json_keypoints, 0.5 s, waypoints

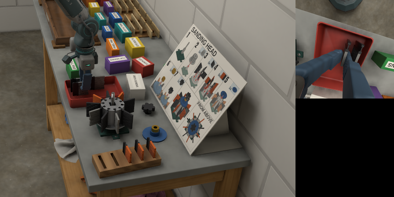R 601 163 39, 0 -1 -100, 1 100 -1, 8. Camera 291 -1296 993, 30 78 -55, 95 -31 8
{"arm": {"points": [600.7, 164.0, 159.2, 600.9, 149.3, 39.3, 601.3, 177.3, 39.2]}}

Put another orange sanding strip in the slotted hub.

{"arm": {"points": [600.6, 166.1, 174.3, 600.9, 147.0, 54.4, 601.4, 184.0, 54.2]}}
